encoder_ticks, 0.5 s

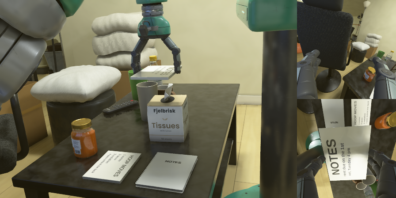R joints -46 15 0 29 -1 6 54, 391 134 245, 1 -1 -100, 99 -12 1, 106, tips 0 -62 146, 12 61 147, -12 61 147. L joints 56 32 -1 9 76 33 -36, 686 522 294, 61 -79 -7, -78 -61 15, 126, tips 0 75 145, 12 -74 147, -12 -74 147. Camera 206 982 418, 24 -93 -29, -97 -22 -9
1527,2217,2043,2381,2041,2118,2664,106,0,-62,146,12,61,147,-12,61,147,2680,2413,2038,2153,2908,2423,1635,126,0,75,145,12,-74,147,-12,-74,147

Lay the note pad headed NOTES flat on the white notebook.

1433,2252,2014,2331,2125,2149,2729,91,0,-52,147,12,54,148,-12,54,148,2680,2413,2038,2153,2908,2423,1635,126,0,75,145,12,-74,147,-12,-74,147
